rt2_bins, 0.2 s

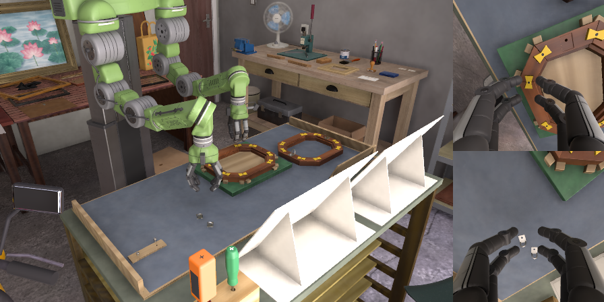R 556 -284 984, 0 0 -100, 86 52 0, 32, tips 19 -24 147, 18 23 146, -18 24 146, -18 -24 147. L 459 107 971, 0 0 -100, 75 -66 0, 21, tips 18 19 147, 18 -18 147, -18 -19 147, -18 19 147. Base. Camera 1144 -1113 1633, -46 76 -46, 86 51 -2

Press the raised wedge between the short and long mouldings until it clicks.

0 128 128 128 128 128 128 190 128 128 128 128 128 128 128 128 128 128 128 128 128 128 128 128 128 128 211 128 128 128 128 128 128 128 128 128 128 128 128 128 128 128
